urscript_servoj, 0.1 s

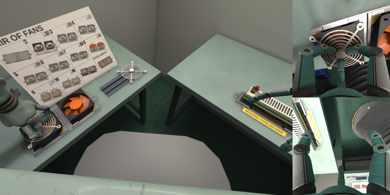R joints 110 80 -91 137 -117 125 91, 297 -355 195, 0 0 -100, -24 97 0, 142, tips 0 -82 147, 71 41 147, -71 41 147. L joints 59 94 -74 133 -127 94 -12, 273 433 48, -1 1 -100, 91 -41 -1, 31, tips 0 23 132, 20 -12 132, -21 -12 132. Torso joints 318. Base. Camera 95 6 542, 57 5 -82, 8 -100 0
servoj([1.9258, 1.3986, -1.5855, 2.3900, -2.0501, 2.1801, 1.5846]) # right
rq_move(0) # right
set_thumb([0.000, -0.082, 0.147]) # right
set_index([0.071, 0.041, 0.147]) # right
set_middle([-0.071, 0.041, 0.147]) # right
servoj([1.0294, 1.6383, -1.2855, 2.3221, -2.2183, 1.6444, -0.2142]) # left
rq_move(199) # left
set_thumb([0.000, 0.023, 0.132]) # left
set_index([0.020, -0.012, 0.132]) # left
set_middle([-0.021, -0.012, 0.132]) # left
set_torso([0.318])
set_base([0.000, 0.000, 0.0000])

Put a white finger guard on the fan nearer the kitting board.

servoj([1.0742, 1.5526, -1.2184, 2.3134, -2.2355, 1.7900, -0.2194]) # left
set_index([0.021, -0.011, 0.132]) # left
set_base([0.000, 0.000, -0.0001])
